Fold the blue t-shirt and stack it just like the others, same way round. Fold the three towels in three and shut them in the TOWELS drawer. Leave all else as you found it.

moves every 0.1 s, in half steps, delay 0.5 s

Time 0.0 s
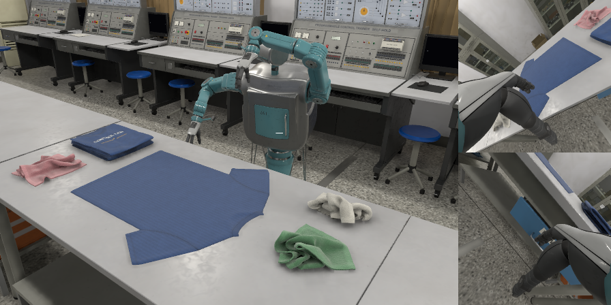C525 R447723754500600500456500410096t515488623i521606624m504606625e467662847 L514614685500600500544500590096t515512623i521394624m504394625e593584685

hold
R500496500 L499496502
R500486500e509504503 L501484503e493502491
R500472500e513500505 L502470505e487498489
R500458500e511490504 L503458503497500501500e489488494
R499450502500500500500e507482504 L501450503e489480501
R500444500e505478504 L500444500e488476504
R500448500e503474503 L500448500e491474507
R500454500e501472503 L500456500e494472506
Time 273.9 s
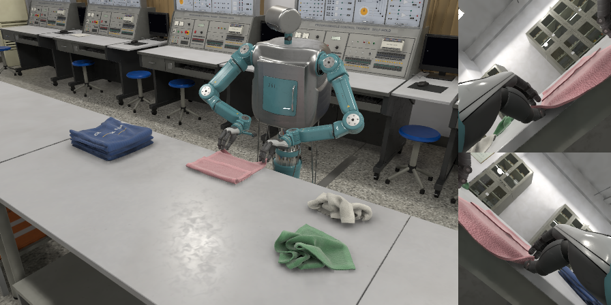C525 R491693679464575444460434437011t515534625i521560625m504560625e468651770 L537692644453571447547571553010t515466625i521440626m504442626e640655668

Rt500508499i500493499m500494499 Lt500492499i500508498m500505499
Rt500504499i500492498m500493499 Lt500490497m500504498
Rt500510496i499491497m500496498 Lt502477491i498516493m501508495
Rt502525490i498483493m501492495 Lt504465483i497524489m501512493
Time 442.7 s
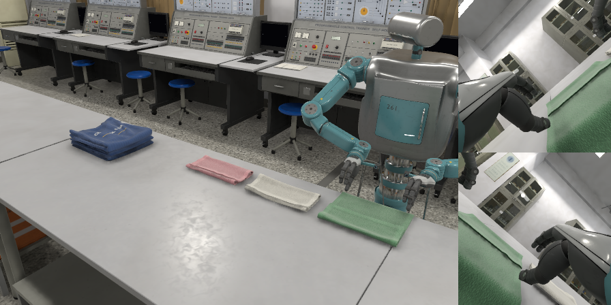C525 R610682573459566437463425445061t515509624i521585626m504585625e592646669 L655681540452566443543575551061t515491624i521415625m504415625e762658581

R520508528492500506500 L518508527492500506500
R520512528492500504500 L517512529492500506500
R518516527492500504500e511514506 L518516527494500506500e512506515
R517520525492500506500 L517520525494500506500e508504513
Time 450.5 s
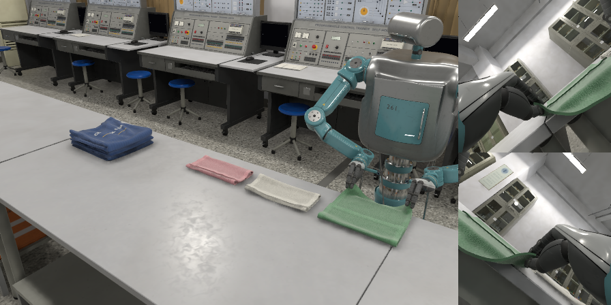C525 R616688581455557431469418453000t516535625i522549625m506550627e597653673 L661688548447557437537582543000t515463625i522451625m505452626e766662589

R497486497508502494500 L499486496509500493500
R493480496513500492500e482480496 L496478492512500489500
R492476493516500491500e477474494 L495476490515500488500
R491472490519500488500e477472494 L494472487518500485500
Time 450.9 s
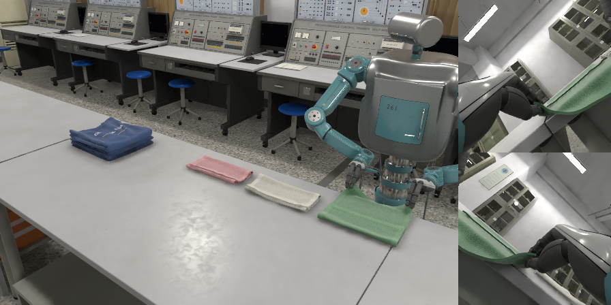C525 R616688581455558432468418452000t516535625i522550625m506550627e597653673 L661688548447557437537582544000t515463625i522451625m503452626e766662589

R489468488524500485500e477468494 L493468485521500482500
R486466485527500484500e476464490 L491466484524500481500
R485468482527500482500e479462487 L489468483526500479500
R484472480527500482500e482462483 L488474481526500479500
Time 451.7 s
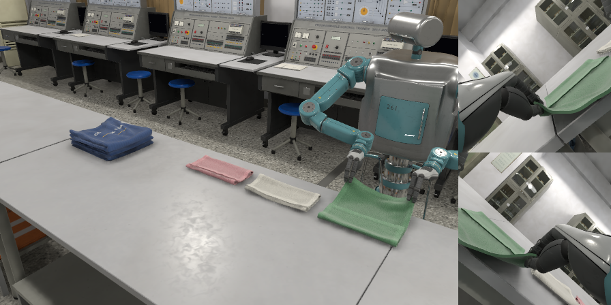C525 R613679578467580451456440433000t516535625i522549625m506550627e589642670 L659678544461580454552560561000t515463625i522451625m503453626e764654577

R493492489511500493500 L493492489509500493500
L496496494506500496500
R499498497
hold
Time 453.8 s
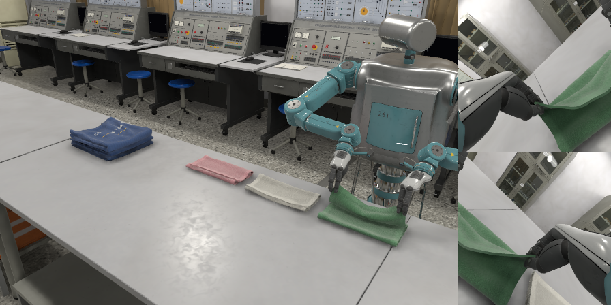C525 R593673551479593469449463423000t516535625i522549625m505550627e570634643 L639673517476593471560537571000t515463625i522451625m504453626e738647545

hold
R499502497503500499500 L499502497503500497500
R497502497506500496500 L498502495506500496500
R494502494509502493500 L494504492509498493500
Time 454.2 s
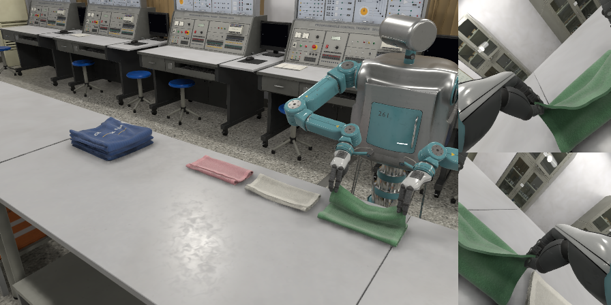C525 R593673551479593469449463423000t516535625i522549625m505550627e570634643 L639673517476593472560537571000t515463625i522451625m504453626e738647546

R491504490513502492500 L494504492511498491500
R489506488516502491500 L493504489515498488500
R487506487517502487500 L492506487517498487500
R487508487518502485500i496476487 L491508484518498485500
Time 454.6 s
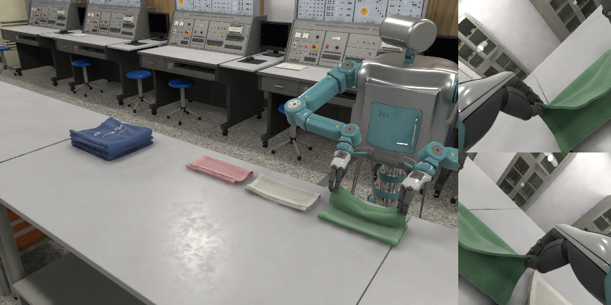C525 R592674551481594472448466422000t516535625i522549625m505550627e570634643 L638674516478594474560534572000t515463625i522451625m504453626e737647545

R487508487519502488500 L493508485517498487500
R489506488516502491500 L494506487515498488500
R491506490513500492500 L495506490512498489500
R492504493511500493500 L494504492510500491500m502512493
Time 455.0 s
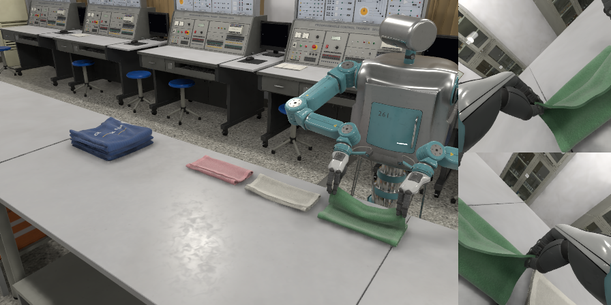C525 R590675549489598483444480419000t516535625i522549625m505550627e570631640 L637675514487598485562520576000t515463625i522451625m504453626e732645543

R496502494506502494500 L496502494506500494500
R499500497 L499500497503500497500
R500500500501500498500
L500500500
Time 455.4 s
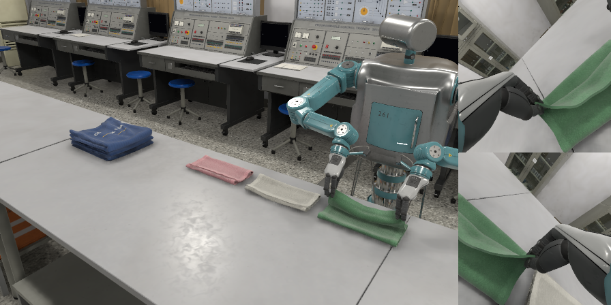C525 R588677547496600495443493418000t515535625i521549625m505550626e572629636 L636677512496600495562507578000t515463625i522451625m504453626e726643541

hold
hold
hold
hold
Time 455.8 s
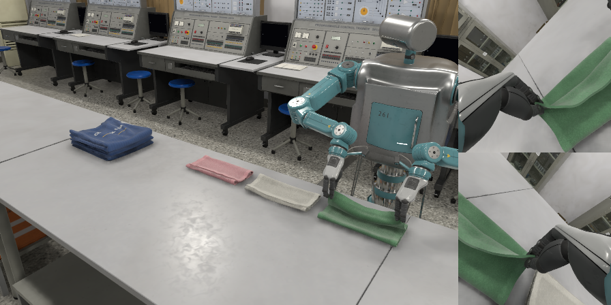C525 R588677546498600497442496418000t515535625i521549625m505550626e572629635 L636677511498600497562504578000t515463625i522451625m503453626e724642540

R499502502 L500502500
hold
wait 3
R498498499 L501500498
hold
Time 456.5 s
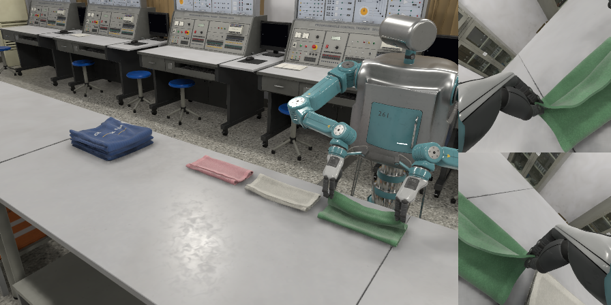C525 R588677547498600497442496418000t515535625i521549625m505550626e572629635 L636677511498600497562504578000t515463625i522451625m503453626e724642541

R496500499 L501500496
R496500501 L501500496
R496500501 L501498496
hold
R496500499 L501500496
hold
R496500499 L501500496
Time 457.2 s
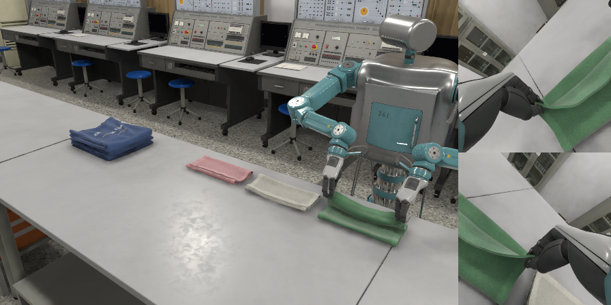C525 R587677546498600497442496418000t515535625i521549625m505550626e572629635 L636677511498600497562504578000t515463625i522451625m503453626e724642540

hold
R496500501 L501500496
hold
hold
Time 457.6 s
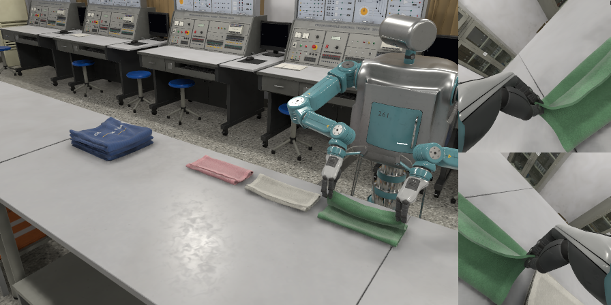C525 R587677546498600497442496418000t515535625i521549625m505550626e572629636 L636677510498600497562504578000t515463625i522451625m503453626e724642540

hold
hold
hold
hold
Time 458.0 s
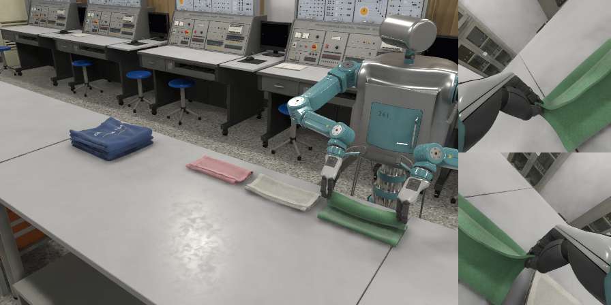C525 R586677546498600497442496418000t515535625i521549625m505550626e572629636 L636677509498600497562504578000t515463625i522451625m503453626e725642540

R499502497504500499500 L499504497503500497500
R498506495508500496500e504490489 L497506497508500494500
R496508492511500493500 L496508494511500493500
R494512494511500491500 L494510492511500491500
R493514491514500490500 L493514489515500488500
R491516489519500488500 L493516489517500487500
R492518487522500486500 L491518489518498485500
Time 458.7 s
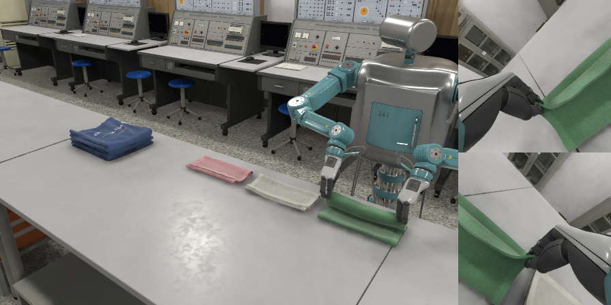C525 R586678546500600500442500418000t515535625i521549625m505550626e572628635 L636678509500600501562499578000t515463625i522451625m503453626e723641540

R492520487522500486500 L491520489520500484500
R493520489520500486500 L491520490520500484500
R493518491517500487500 L493518491518500485500
R494516492517500489500 L494516492515500488500
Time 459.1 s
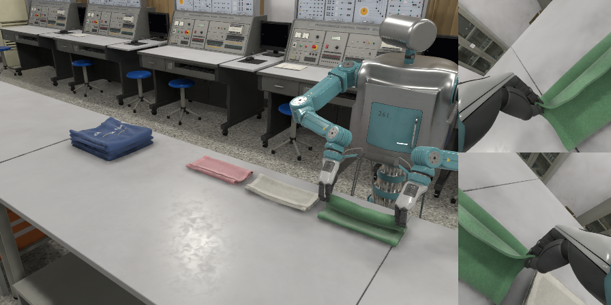C525 R584681544508599513443515419000t515535625i521548625m505550626e575627630 L635681507509599512561485578000t515463625i522451625m503453626e717640539

R496514492514500490500 L496514494512500489500
R498510495511500493500 L496512494509500493500
R497508497508500496500 L497508497508500494500
L498504499
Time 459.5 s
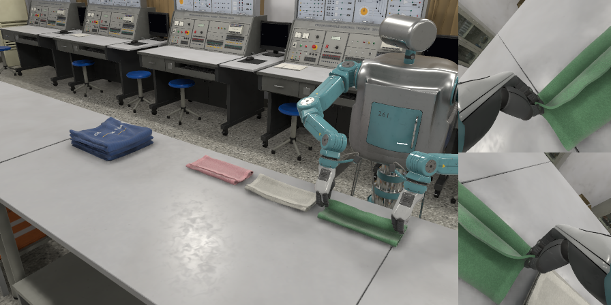C525 R583685543517595525445531422000t515535625i521548625m505550626e582625623 L634685506519595524559469575000t515463625i522452625m503454625e706636540

R500502500
hold
hold
R500500500499502497500 L501500498501498503500
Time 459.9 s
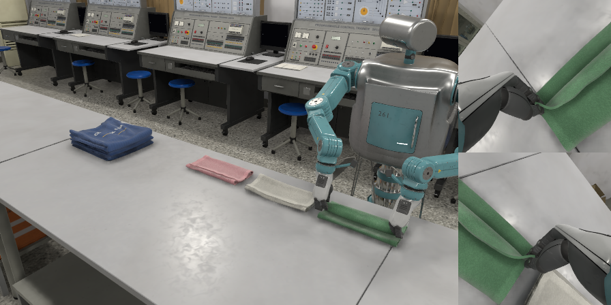C525 R583687542523592533447540425000t515535625i521548625m505549626e589624616 L633687505525591532557459572000t515463625i522452625m503454625e700633541

R498500499496504492500 L501500498504496506500
R497500501495506490500 L501500498506496508500
R497502501493506489500 L503500499509494510500
R498500499490508486500 L503500497511492512500
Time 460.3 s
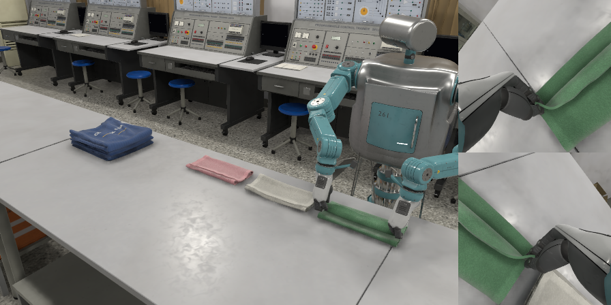C525 R583687542523591533447540425000t515535625i521548625m505549626e589624616 L633687505525591532556459572000t515463625i522452625m503454625e699633541

R497500501489508483500m500486492 L501500496512492515500
R497500501487508483500 L501502496513492517500
R497502501487510483500 L503502499513490517500
R497500501490510486500 L503500499512490515500
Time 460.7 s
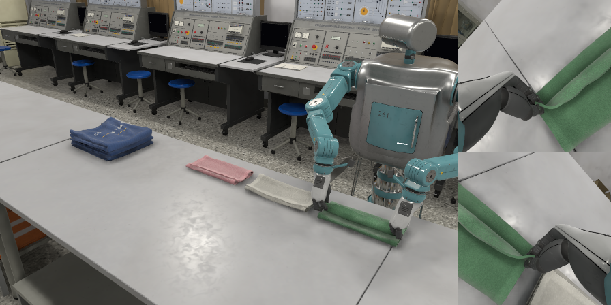C525 R583687542531591528447541426000t515535625i521548625m505549626e587625618 L633687505518591538556459572000t515463625i522452625m503454625e701634541

R499500502492506487500 L501500498509494511500
R497500501493504489500m500497498 L503502499507496509500
R498502499494504492500 L501500498506496508500
hold
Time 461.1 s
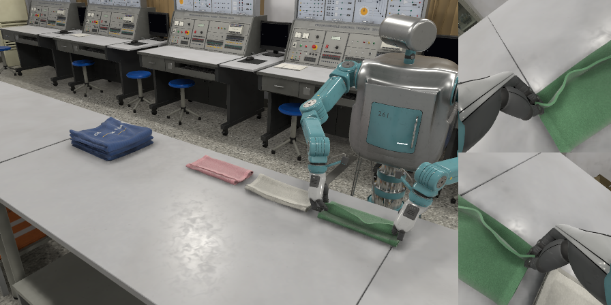C525 R583687541543588518447541426000t515538624i522549625m504541622e582628623 L633687505504588547556459572000t515463625i522452625m503454625e704636540

L500500500
hold
hold
R500498500499500502500t504532484i496477488m500497498 Lt504466483i497521489m502510494
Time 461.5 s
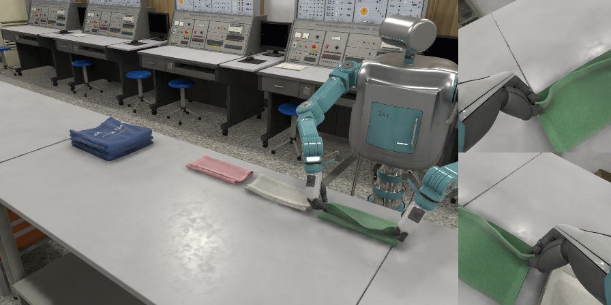C525 R583687541550586512447541426000t515538624i522549625m505540621e580630626 L633687505497586551557459572000t515463625i522452625m503454625e707638541

Rt502518492i498491495m499507501 L500500500498500499500t502480491i498507496m501499497
Rt501497499i499511501m499522504 Lt501502498i500489500m500487501
R502500501499500502500t500486501i499514500m499528505 L499500502t500513500i500481501m500481501
Rt501482501i500519499m499526504 L499500502498500499500t501516501i500480500m501485500
R500500500499498502500t501484501i500515498m500520502 Lt500513501i500486500m501487499
R500498500499498502500t500494500i500511498m501513500 L500500500496502499500t500505500i500495499
